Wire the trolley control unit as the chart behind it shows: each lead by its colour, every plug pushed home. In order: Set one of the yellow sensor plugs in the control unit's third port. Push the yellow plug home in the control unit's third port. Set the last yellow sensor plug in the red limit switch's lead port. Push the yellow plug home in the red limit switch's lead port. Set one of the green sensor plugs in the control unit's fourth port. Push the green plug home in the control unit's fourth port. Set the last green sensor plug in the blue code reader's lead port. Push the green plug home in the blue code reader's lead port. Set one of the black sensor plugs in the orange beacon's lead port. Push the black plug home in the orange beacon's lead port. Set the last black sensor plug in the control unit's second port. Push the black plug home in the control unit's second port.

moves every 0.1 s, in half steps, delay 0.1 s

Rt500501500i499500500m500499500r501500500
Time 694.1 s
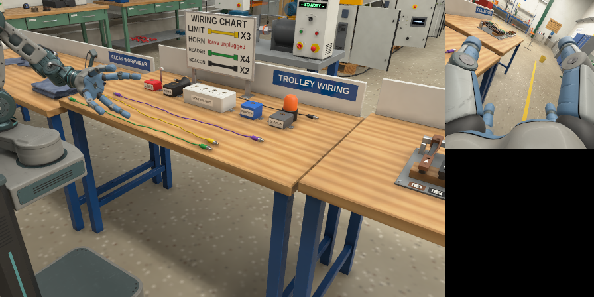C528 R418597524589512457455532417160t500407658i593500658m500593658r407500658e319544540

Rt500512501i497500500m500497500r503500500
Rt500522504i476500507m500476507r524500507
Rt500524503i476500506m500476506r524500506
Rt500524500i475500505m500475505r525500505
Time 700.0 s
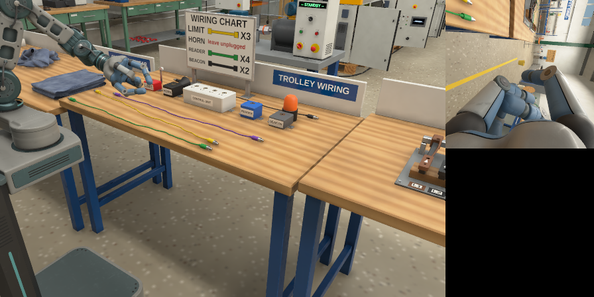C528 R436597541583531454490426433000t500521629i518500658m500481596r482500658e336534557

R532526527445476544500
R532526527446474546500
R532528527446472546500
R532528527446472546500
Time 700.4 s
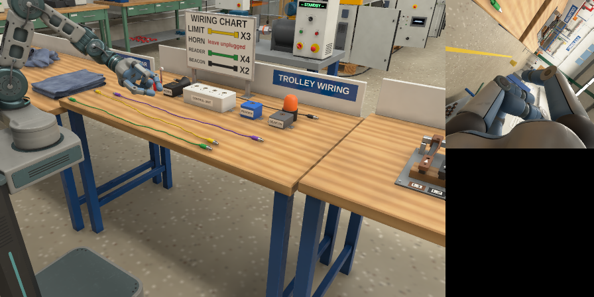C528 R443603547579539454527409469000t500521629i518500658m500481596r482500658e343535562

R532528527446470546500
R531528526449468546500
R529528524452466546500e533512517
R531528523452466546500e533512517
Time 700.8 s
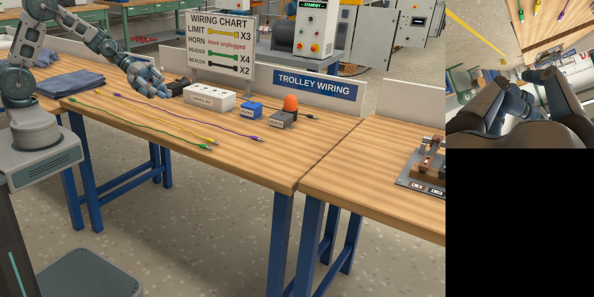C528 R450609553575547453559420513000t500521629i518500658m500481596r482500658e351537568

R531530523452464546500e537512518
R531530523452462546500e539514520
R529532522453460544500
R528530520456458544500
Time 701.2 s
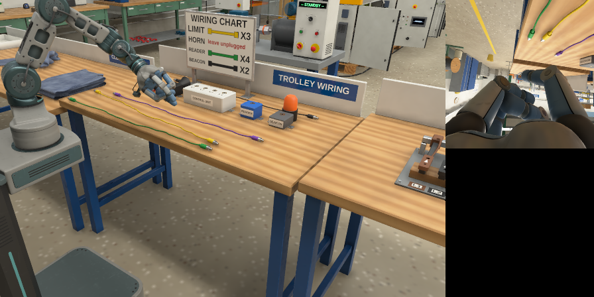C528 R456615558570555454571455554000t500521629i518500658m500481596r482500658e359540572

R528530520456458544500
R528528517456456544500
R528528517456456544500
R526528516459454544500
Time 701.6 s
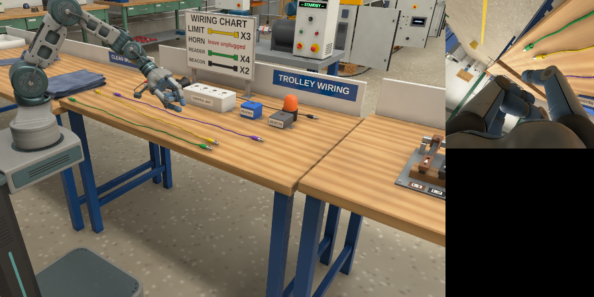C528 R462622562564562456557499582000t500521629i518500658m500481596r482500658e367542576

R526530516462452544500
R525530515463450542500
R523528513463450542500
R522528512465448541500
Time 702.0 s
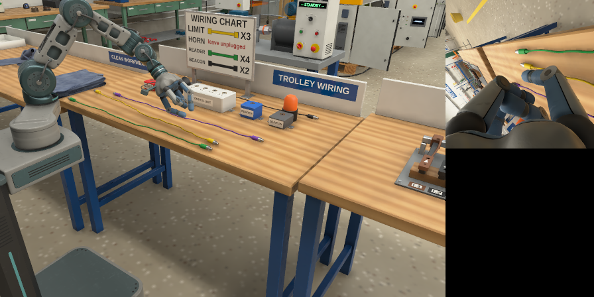C528 R467629566558569458520538590000t500521629i518500658m500481596r482500658e376543578

R523528510465448541500
R523526508466446539500
R523530508469446539500
R524534506472448536500
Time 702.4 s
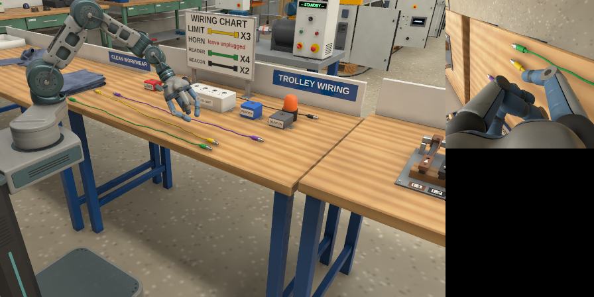C528 R472635568552575460472560575000t500521629i518500658m500481596r482500658e384545579

R526538505477456531500e538522503
R523540499487472520500
R517536497495486509500
R511522497
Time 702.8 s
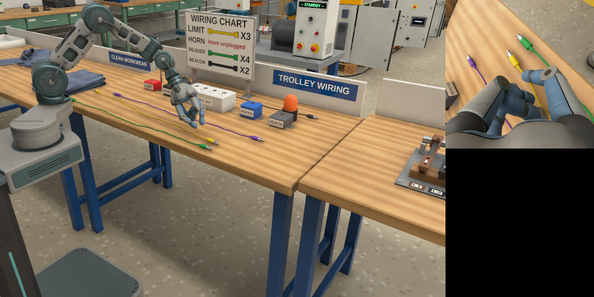C528 R477643569547580462439560551000t500521629i518500658m500481596r482500658e393549579

hold
hold
hold
R508502491500502500500
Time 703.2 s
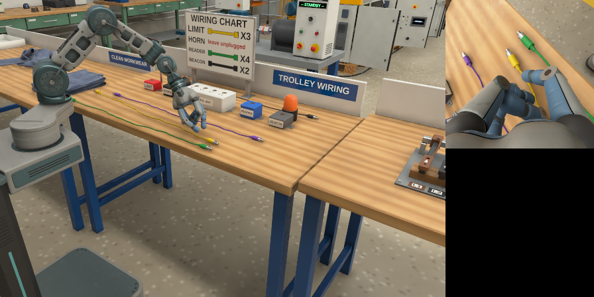C528 R478646569547580463437560550000t500521629i518500658m500481596r482500658e395550579

R519504482
R532508472500506500500
R538514467500510500500
R536520470500510500500
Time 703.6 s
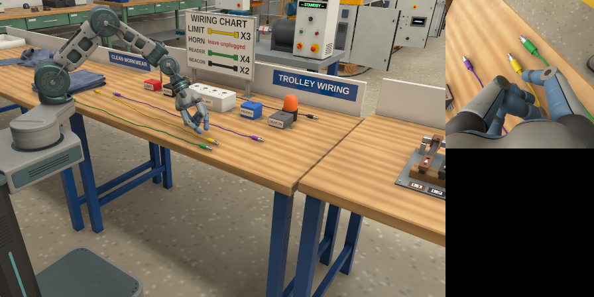C528 R482646565546580462439560551000t500521629i518500658m500481596r482500658e398552578

R529524475500510500500
R518526484
R511526491
R504520496
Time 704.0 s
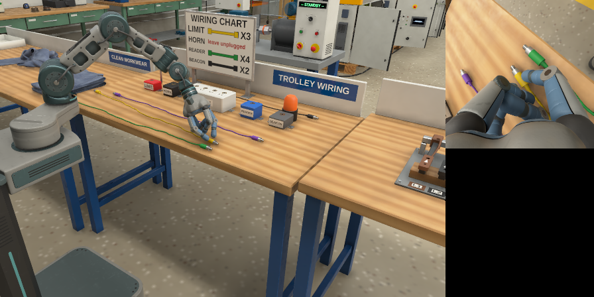C528 R488651560543580459442560555000t500521629i518500658m500481596r482500658e406556577

R501512499
hold
Rr499500500
Ri501500500
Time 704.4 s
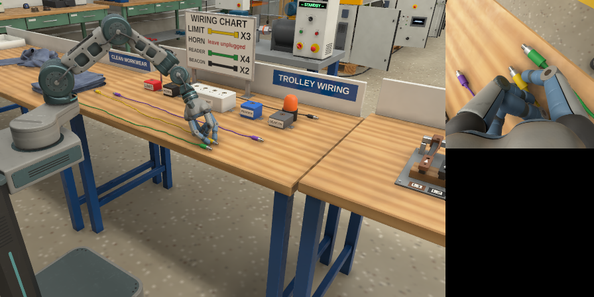C528 R489654559544580459442560555000t500521629i518500657m500481596r482500657e408558577

Rr498500500
R500504500i502500500
hold
Rr498500501
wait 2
Ri481500491r519500491
Ri480500489r520500489
Ri483500491r517500490
hold
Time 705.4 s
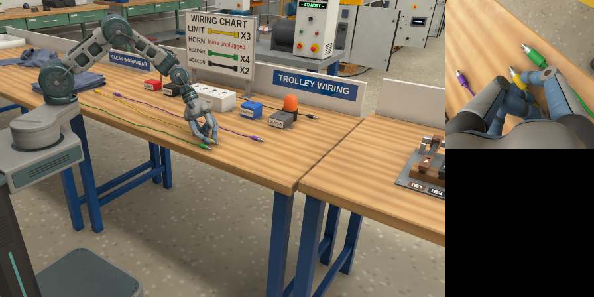C528 R489654560544580459442560555000t500521629i515500656m500481596r485500656e408558577

Rr515501491
Rr515501491
Rr515501492
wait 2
R500496500
R500488500
R500478500
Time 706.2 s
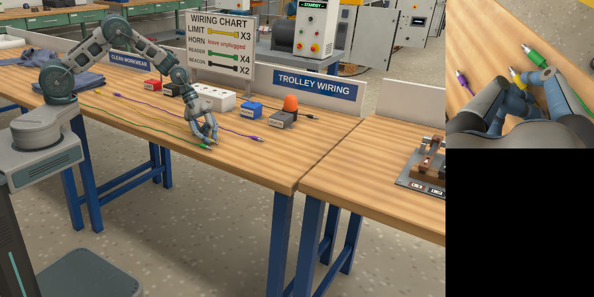C528 R489654560544580459442560555000t500521629i515500656m500481596r485500656e408558577

R499474499
R499476499
R500482500499502501500
R500490500
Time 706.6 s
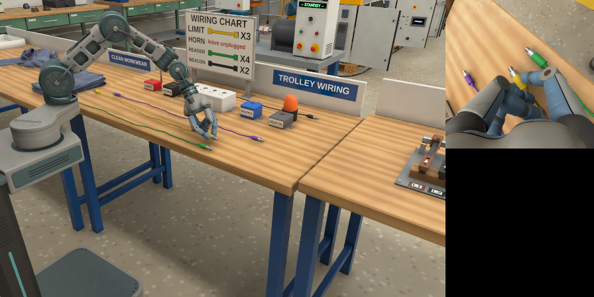C528 R488649559544580459442560555000t500521629i515500656m500481596r485500656e406555577

hold
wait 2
Ri487500496r513500496
Ri480500488r520500488
Ri480500487
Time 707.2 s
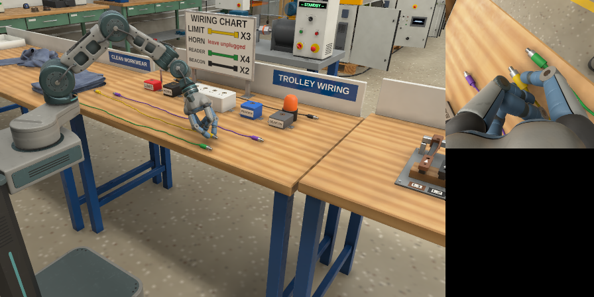C528 R489648559543580458442560555000t500521629i515500657m500481596r485500657e406555577

hold
hold
hold
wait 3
R500480506501500499500
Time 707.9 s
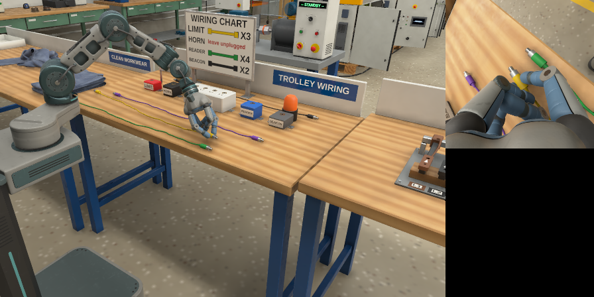C528 R489648559543580458442560555000t500521629i514500656m500481596r486500656e406555577

R499458516505502494500
R497442538518512481500
R497436560531522466500
R496438578544526462500e434476504
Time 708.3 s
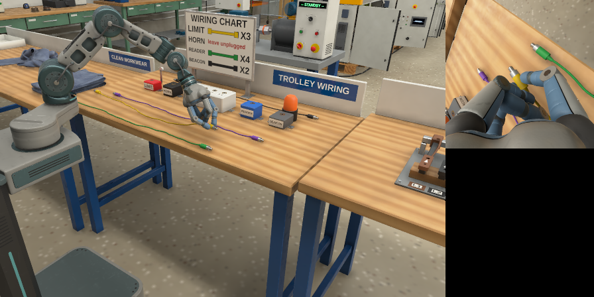C528 R488639565548579463451560564000t500521629i514500656m500481596r486500656e401551577

R496444586552526461500
R496452595557526465500
R497458606560526471500
R499462616564524478500
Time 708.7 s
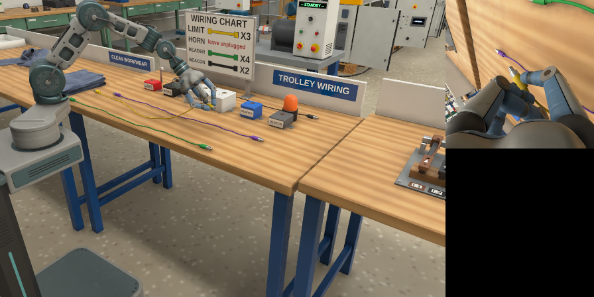C528 R488627585564575482480539590000t500521629i514500656m500481596r486500656e388546578

R499466619566522482500
R500472617568522489500
R500476620569520496500
R500482617571518503500
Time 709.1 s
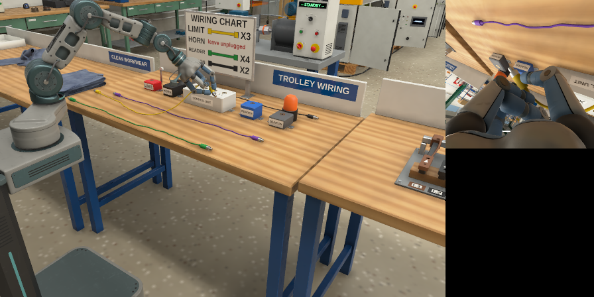C528 R488620611571571506499493600000t500521629i514500656m500481596r486500656e383545580

R503486612570516507500
R505492603568516514500
R506496596567514522500
R507500586568512527500
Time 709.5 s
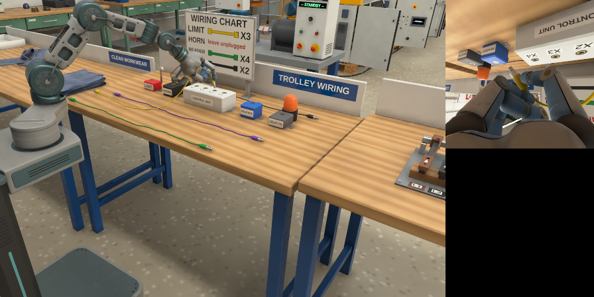C528 R488618635568567531514446583000t500521629i514500656m500481596r486500656e385547582

R508506576563512532500e544526497
R511516568555510535500e554536501
R514526562545506531500
R514532543526504519500
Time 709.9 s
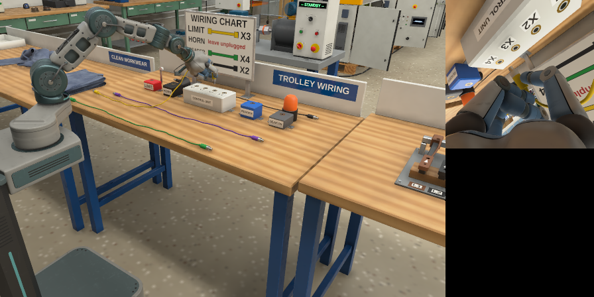C528 R489619652556563554536423552000t500521629i514500656m500481596r486500656e394552582

R512530525512500508500
R506518511
R504508501
hold
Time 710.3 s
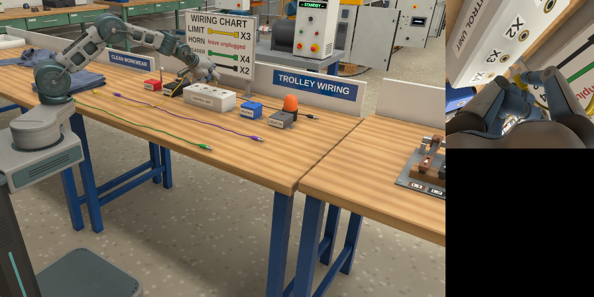C528 R491624658553561559541421545000t500521629i514500656m500481596r486500656e400558584

hold
hold
hold
hold
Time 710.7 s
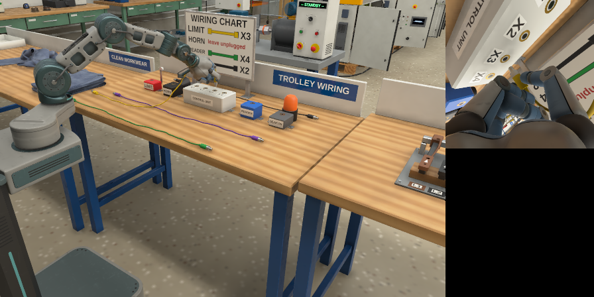C528 R491624658553561559541421546000t500521629i514500656m500481596r486500656e401558584

hold
hold
hold
hold
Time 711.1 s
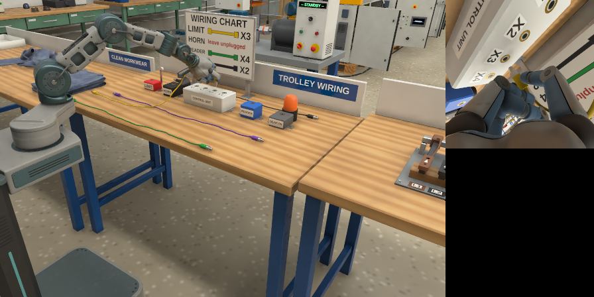C528 R491624658553561559541421546000t500521629i514500656m500481596r486500656e401558584

hold
R496508499
R493514499500500497500
R493518499
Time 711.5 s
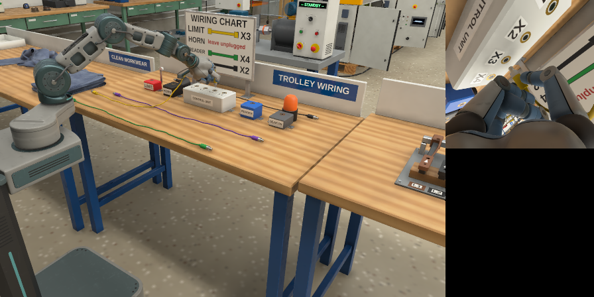C528 R490626658553561559541421546000t500521629i514500656m500481596r486500656e400558584

R496518499
R497516500
R497512500
R497508500
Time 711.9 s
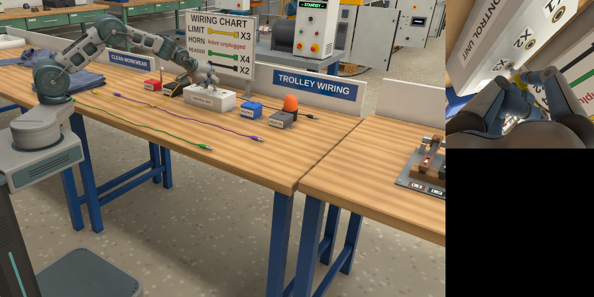C528 R490629657554561559540421546000t500521629i514500656m500481596r486500656e400559584

R500506500
hold
hold
hold
R501504501
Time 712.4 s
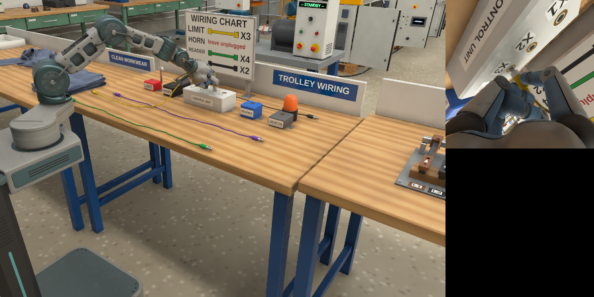C528 R490630657554561559540421546000t500521629i513500655m500481596r486500656e400559584

R501508501
R501510501
R500512500
R500512500
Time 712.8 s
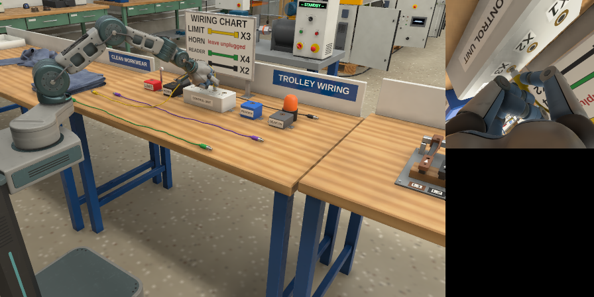C528 R490630658554560559540420545000t500521629i513500655m500481596r486500656e401560585

R500514500
hold
hold
Ri501500497r498500498
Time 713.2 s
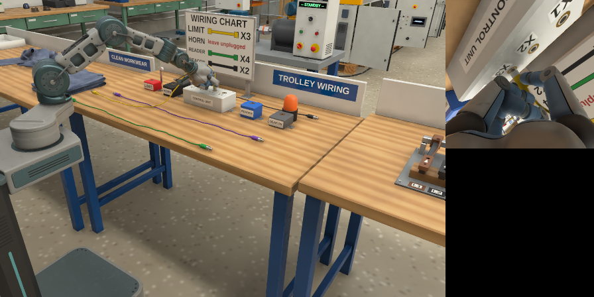C528 R490631657554560559540420545000t500521629i513500655m500481596r486500656e401560585

Ri509500499r491500499
Ri509500499r491500499
Ri509500499r490500499
Ri506500502r495500502
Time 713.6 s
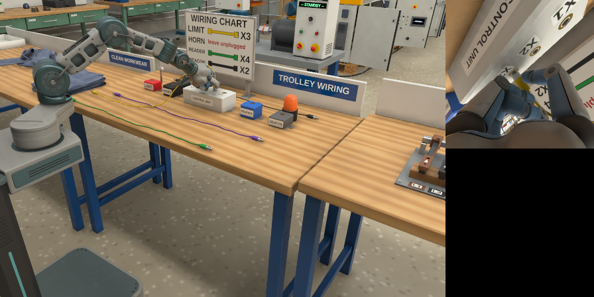C528 R490633658554561559540421546000t500521629i519500653m500481596r480500654e401561585

Ri502500503r500500503
Ri499500503
Ri498500503
hold
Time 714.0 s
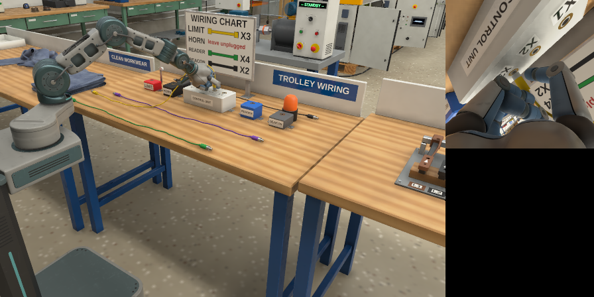C528 R490632658554561559540421546000t500521629i524500656m500481596r476500657e401561585

Ri499500501
hold
hold
R500494500503500497500
R500484500507500496500
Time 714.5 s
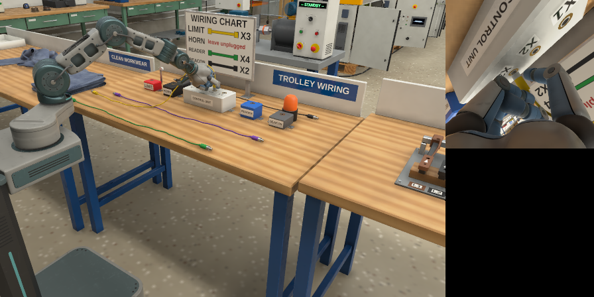C528 R490632658554561559540420545000t500521629i523500658m500481596r477500657e401561585

R500476503511502491500
R501472501514502488500
R501476501511500491500
R500484500507500496500
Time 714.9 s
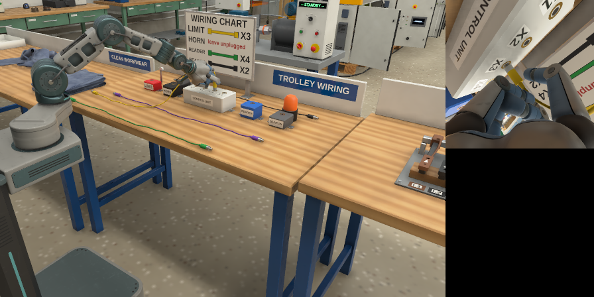C528 R490627658558552563535415538000t500521629i522500658m500481596r477500657e399559584

R500494500
hold
hold
hold
hold
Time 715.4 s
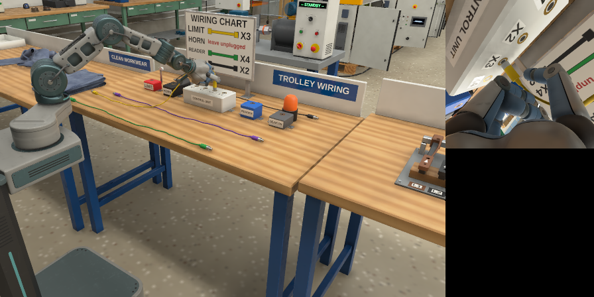C528 R490626658558550564534413537000t500521629i522500658m500481596r477500657e399559583

Ri490500500r510500500
hold
Ri490500500r510500500
Ri493500500r507500500
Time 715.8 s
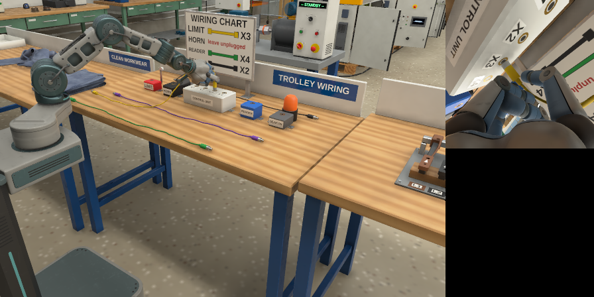C528 R490626658558550564534413537000t500521629i515500658m500481596r485500657e399559583

hold
Ri496500499r506500500
Ri494500498r508500499
Ri492500496r510500497
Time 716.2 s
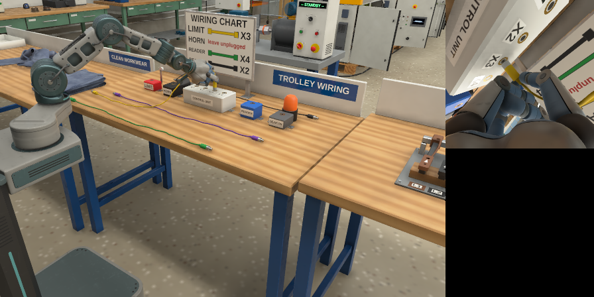C528 R490625658559550564534413537000t500521629i512500659m500481596r489500659e399559583

Ri489500495r510500495
Ri487500493r509500494
Ri485500491r506500495
hold
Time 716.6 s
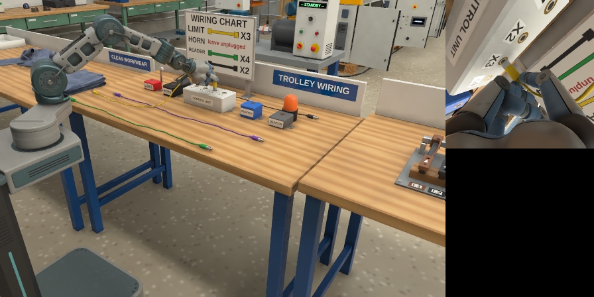C528 R490625658559550564534413537000t500521629i511500659m500481596r489500659e399559583

hold
hold
hold
hold
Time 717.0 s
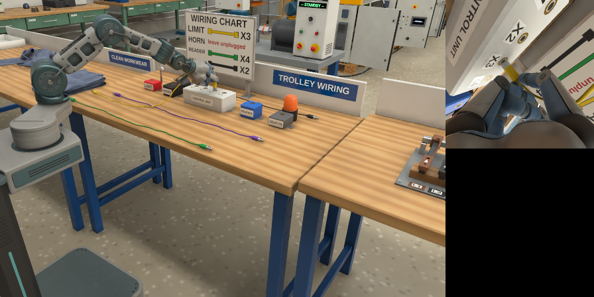C528 R490626658558550564534413537000t500521629i510500657m500481596r488500658e399559583

hold
hold
hold
R501502501
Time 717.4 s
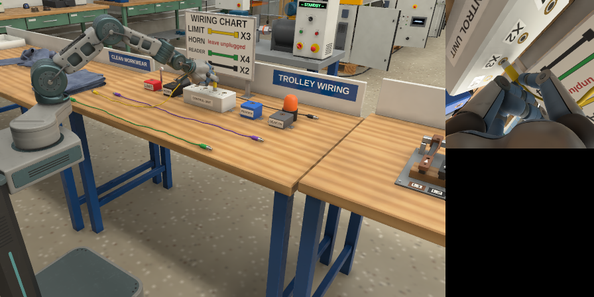C528 R490626658558550564534413537000t500521629i510500657m500481596r488500658e399559583

R501508501
R501514501
R500520500
R500526500
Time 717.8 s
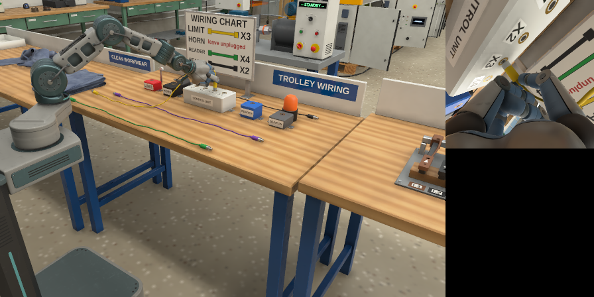C528 R490626658559549564533413536000t500521629i509500657m500481596r487500659e399559583

R499532501i501500501r505500499
R497536500r508500498
R497538500i502500502r511500496
R500534500i500500501r513500494
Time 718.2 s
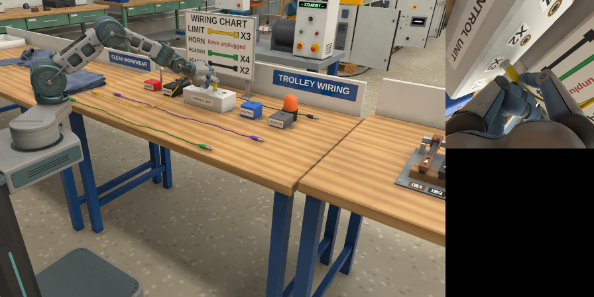C528 R490627658559548564532412536000t500521629i511500658m500481596r488500659e400560584

Ri497500501r513500493
Ri495500499r514500492
hold
R500532503
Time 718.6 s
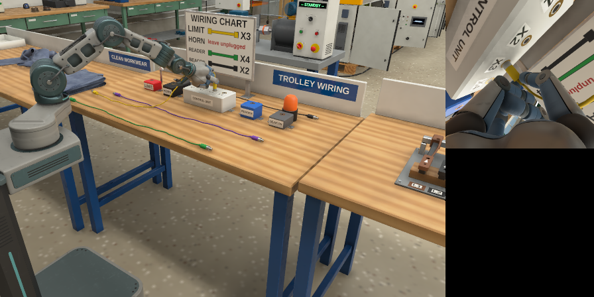C528 R490627658559548565532412535000t500521629i512500659m500481596r490500659e400561583

hold
hold
hold
R500522503
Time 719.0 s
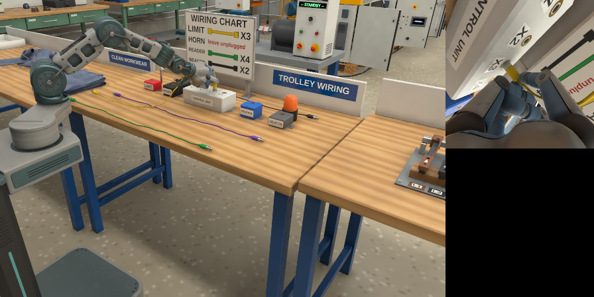C528 R490627658559548565532412535000t500521629i512500659m500481596r489500658e400561583

R500514503
R500506503
R500500503
R502496504
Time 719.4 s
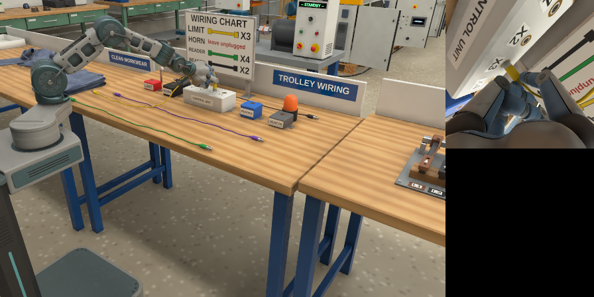C528 R490627658559549564534413536000t500521629i512500659m500481596r490500658e400560583

R502494504i495500496r501500499
R502494504i494500495r501500498
Ri493500495
Ri490500494r504500497
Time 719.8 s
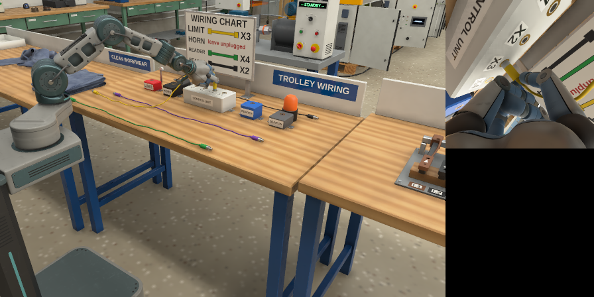C528 R490627658558550564534414537000t500521629i512500658m500481596r488500658e399559583

Ri489500494r506500497
Ri488500494r508500496
hold
R499496499
